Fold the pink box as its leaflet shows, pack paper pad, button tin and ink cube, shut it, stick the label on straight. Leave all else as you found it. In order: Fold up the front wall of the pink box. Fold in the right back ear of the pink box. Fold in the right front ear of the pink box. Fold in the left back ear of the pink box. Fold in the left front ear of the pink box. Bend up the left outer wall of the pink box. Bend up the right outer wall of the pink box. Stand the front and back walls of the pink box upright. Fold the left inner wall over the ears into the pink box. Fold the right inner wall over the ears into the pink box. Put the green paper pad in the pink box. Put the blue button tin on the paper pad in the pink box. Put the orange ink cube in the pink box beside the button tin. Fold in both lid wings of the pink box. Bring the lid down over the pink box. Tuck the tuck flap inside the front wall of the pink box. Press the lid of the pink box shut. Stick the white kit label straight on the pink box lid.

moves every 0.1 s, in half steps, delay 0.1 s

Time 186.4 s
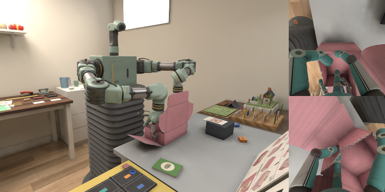C513 R516599454496600508548495588063t500493644i589551635m493507645e451536429 L550587495501600499597499475050t500501647i517491608m431462649e578516558

L492534504
L490532505
hold
hold
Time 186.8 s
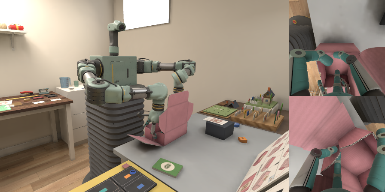C513 R516599454496600508548495588063t500493644i589551635m493507645e451536429 L551587494501600499597499476051t500497644i517491608m431462649e578517558

hold
L487502506
L487476508502498501500
L485456512498482499500
L485442514491460497500
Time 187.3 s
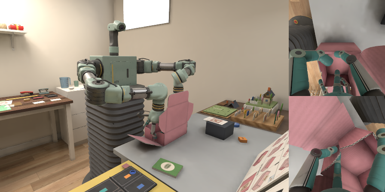C513 R516599454496600508548495588063t500494644i589551635m494507644e451536429 L549585495500600499597500477050t500502648i517491608m431462649e578515559

L481442517485434495500
L478452522479414495500
L474464525477402494500
L472470524475396493500
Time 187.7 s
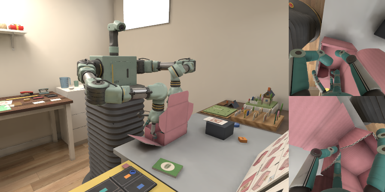C513 R516599454496600508548495588063t500493644i589551635m494507645e451536429 L547578498505599491599496517051t500503648i517491608m431462649e579515563

L471472524475394493500
L471474522477398494500
L478480516482424496500
hold
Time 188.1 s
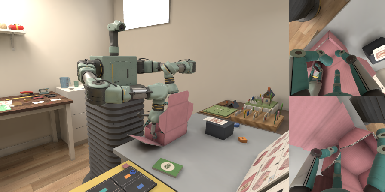C513 R516599454496600508548495588063t500493644i589551635m494507645e451536429 L543574501516597484576499565051t500503648i517491608m431462649e579516564

L494494504
hold
hold
hold
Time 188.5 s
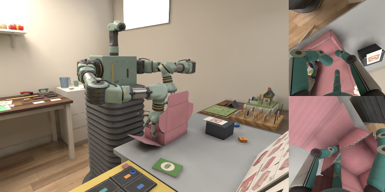C513 R516599454496600508548495588063t500493644i589551635m494507645e451536429 L543573501517597483570500571051t500503648i517491608m431462649e579516563

Lt500501500i500500501
Lt500512504i503498511
Lt500536507i517490531m499499499
Lt500557504i540477537m498498498
Lt500560496i548472526m498497498
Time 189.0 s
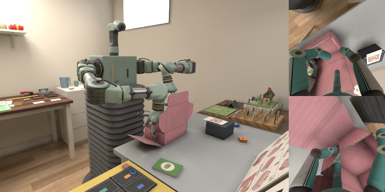C513 R516599454496600508548495588063t500493644i589551635m494507645e451536429 L543573501517597483571500571073t500526654i525486630m431461649e579516563

Li535480509
Lt500520494
Lt500511496i507495499
hold
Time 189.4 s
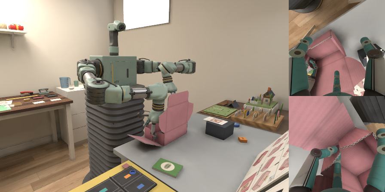C513 R516599454496600508548495588063t500493644i589551635m494507645e451536429 L543573501517597483571500571141t500577649i567462648m429459647e579516563

Li503498499
Lt500497499i500500498m499500498
Lt500491503i492505503m507504502
Lt500475506i483510505m517510505
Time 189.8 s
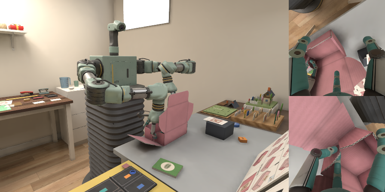C513 R516599454496600508548495588063t500493644i589551635m494507645e451536429 L543573501517597483571500571142t500579647i570459646m430459647e579516563

Lt500475506i483510505m517510505
Lt500477504i483510504m517510504
Lt500485501i483510502m517510502
Lt500490500i483510501m517510501
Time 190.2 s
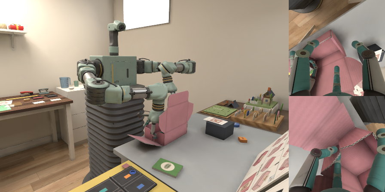C513 R516599454496600508548495588063t500493644i589551635m494507645e451536429 L543573501517597483571500571097t500551654i551471652m449470652e579516563

Lt500493499i487508500m514508500
Lt500493498i490506499m511506499
Lt500492497i493504498m508504498
Lt500491497i495503498m506503498
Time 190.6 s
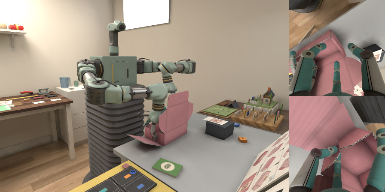C513 R516599454496600508548495588063t500493644i589551635m494507645e451536429 L543573501517597483571500571064t500540652i534480652m466480652e579516563

Lt500491496i496503498m505503498
Lt500492496i496502497m505503497
Li496502497m504503497
Li496502497m504503497
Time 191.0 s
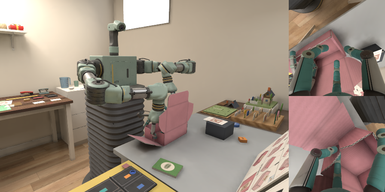C513 R516599454496600508548495588063t500493644i589551635m494507645e451536429 L543573501517597483571500571046t500529647i528484649m472484649e579516563

Li497502498
hold
hold
L496498501
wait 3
L517522482t500497500i497502500m503502500
L533546465t500495499i494504498m506504498e499526496
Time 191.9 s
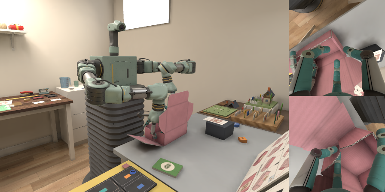C513 R516599454496600508548495588063t500493644i589551635m494507645e451536429 L542573501517597483571500571041t500528647i525486647m475486647e579516563

L540568457t500498500i497501500m503501500
L535576461t500495498i493504497m507504497
L524576474t500501501i501499501m499499501
L513574486t500501501
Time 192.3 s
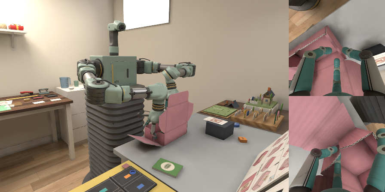C513 R516599454496600508548495588063t500493644i589551635m494507645e451536429 L548584495517597483570500571028t500523646i519489645m481489645e579521562

L506572494t500502501
L501568496
L501550498
hold
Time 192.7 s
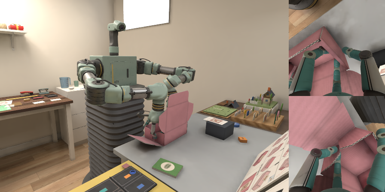C513 R516599454496600508548495588063t500493644i589551635m494507645e451536429 L550595494517597483571500571033t500525647i522488647m479488647e578529562

hold
hold
hold
Lt500496500i496502500m504502500
Lt500495500
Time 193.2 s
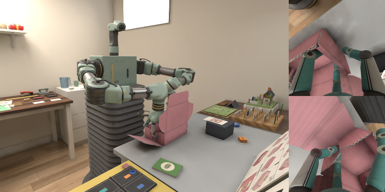C513 R516599454496600508548495588063t500493644i589551635m494507645e451536429 L550598494517597483571500571033t500525647i522488647m479488647e578532562

Lt500495500i495503500m505503500
Lt500495500i495503500m505503500
Lt500495500i495503500m505503500
Lt500495500i495504500m500500499
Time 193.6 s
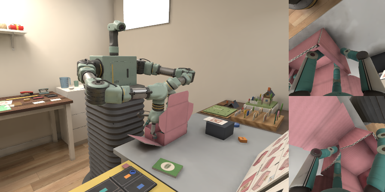C513 R516599454496600508548495588063t500493644i589551635m494507645e451536429 L550598494517597483571500571022t500518647i517490647m483490647e578532562

Lt500495500i494504499m499500499
Lt500495500i494504499
Lt500499500i493505499
Lt500500499
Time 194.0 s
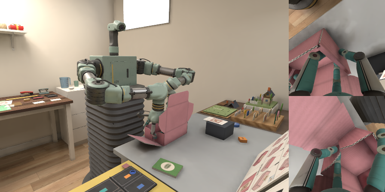C513 R516599454496600508548495588063t500493644i589551635m494507645e451536429 L550598494517597483571500571017t500513647i513491648m483490647e578532562

Li493506498
Li492506498
Lt500494497i491507494m506504497
Lt500484492i481514486m518511490
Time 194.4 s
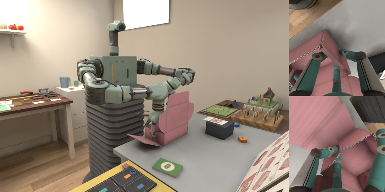C513 R516599454496600508548495588063t500493644i589552635m494507645e451536429 L550598493517597483571500571015t500515647i509492649m483490646e578532562

Lt500475486i472520475m528516481
Lt500474484i473521474m525516481
Lt500474483i476521476m519516484
Li476522476m518516485
Lt500475484i477522476m517517485
Li477523476
hold
hold
Li478524476m516518485
hold
hold
Li479524477m515518486
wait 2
L500504500
L500510500t500474483i480525478m514518487
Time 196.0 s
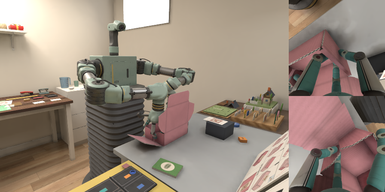C513 R516599454496600508548495588063t500493644i589552635m494507645e451536429 L550598494517597483571500571004t500512646i504493645m492493643e578532562

L500516500
L497518501500498500500
Lm513519488
hold
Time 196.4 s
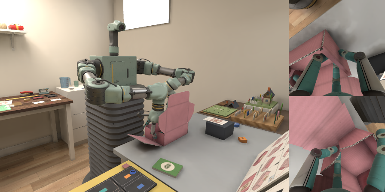C513 R516599454496600508548495588063t500493644i588551635m493507645e451536429 L550598493517597483571500571004t500512646i504493645m492493643e578532562

Lt500475484i474519474m521515482
hold
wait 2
Rt500492500i505503495m493504499
Rt500491498i509505492
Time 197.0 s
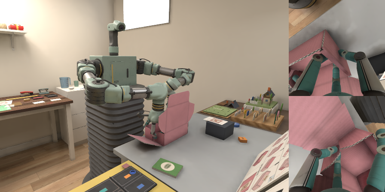C513 R516599454496600508548495588063t500493644i588551635m493507645e451536429 L550599493518597483570500571004t500512645i503493645m493492642e578533561

Rt500491498i509505491m493504499
Rt500488500i506503494m492504499
Rt500492503i502501498m489505502
Rm491503503
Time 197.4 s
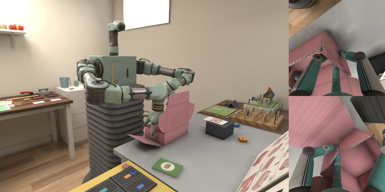C513 R516599454496600508548495588084t500480643i596555628m485511643e451536429 L550599493518597483570500571004t500512645i503493645m493492642e578533561

Ri501500499
Rt500500501m498500502
Rt500500501
hold
Ri501501499
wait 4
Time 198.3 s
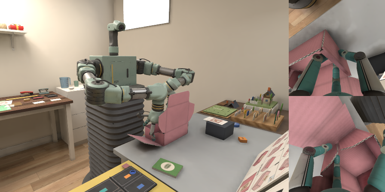C513 R516599454496600508548495588091t500477647i597556628m477513647e451536429 L550599493518597483570500571004t500512645i503493645m493492642e578532561

R498498499
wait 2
R490468503495500496500
R480434508489498490500
R468400508479494480500
R456388504473486474500
R448402480470460471500
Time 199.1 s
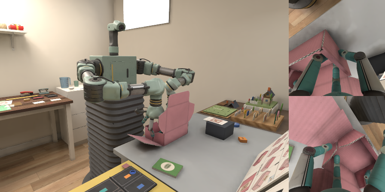C513 R514592455501600503547497588091t500477647i597556628m477513647e448532427 L550599493518597483570500571004t500512645i503493645m493492642e578532561

R442424454471434475500
R441446431471412481500
R442458418471400486500
R443464415470396489500
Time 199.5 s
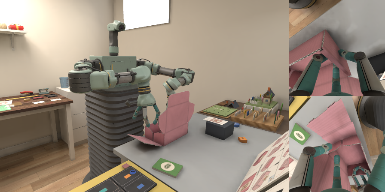C513 R505577447518598489514509599091t500477647i597556628m477513647e430520420 L550599493518597483570500571004t500512645i503493645m493492642e578533561

R443466415470394489500
R443466415470392489500
R444466413470392488500
R444466411470392488500
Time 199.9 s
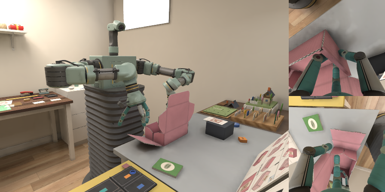C513 R497573436530595487466523591091t500477647i597556628m477513647e415517418 L550599493518597483570500571004t500512645i503493645m493492642e578533561

R447468416470398488500
R460476438478426490500
R478484465485456495500
R492492487
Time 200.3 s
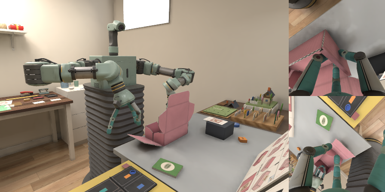C513 R489568423541591493427537557091t500477647i597556628m477513647e395515420 L550599493518597483570499571004t500512645i503493645m493493642e578533561

hold
R500498500
R500498500500500500500
hold
hold
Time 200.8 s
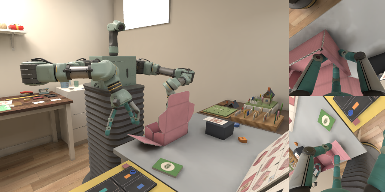C513 R488567421542590493423540549091t500477647i597556628m477513647e393515420 L550599493518597483570499571004t500512645i503493645m493493642e578533561

Ri499500501
Rt500505501i493497507m501499502
Rt500527499i463481525m503498506
Rt500545491i440469528m506496508
Rt500546484i432464520m504497507
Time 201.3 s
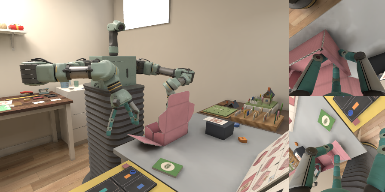C513 R488567421542590493423540550067t500493648i578547643m478513651e393515420 L550599493518597483570499571004t500512645i503493645m493493642e578533561

Rt500531484m506496502
Rm504497500
Rt500503498i489495499m504497499 Li476520474m519515482
Rt500496503i490494496m504497497 Lt500476485i476520476m519515483
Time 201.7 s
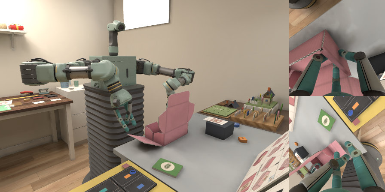C513 R488567421542590493423540550037t500531632i523518657m482510656e393515420 L550599493518597483570499571004t500512645i503493645m493493642e578533561

Rt500491506i490492485m506497486 Li477520476
Rt500478512i493492467m505498467 Lm518515483
Rt500476512i504498459m497503459 Li478520476
Rt500478509i508502468m493505470 Lm517515483
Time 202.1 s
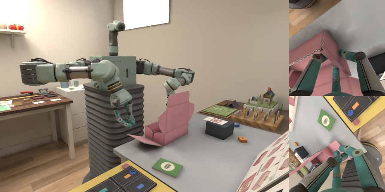C513 R488567421542590493423540550011t500522638i508507641m493504640e393515420 L550599493518597483570499571004t500512645i503493644m493492642e578533561

Rt500482508m497505483
Rt500492503i503503496m497503493 Li479520477m516515484
Rt500497501i501501497m497501497
Ri501501498m506496502 Lm517515484
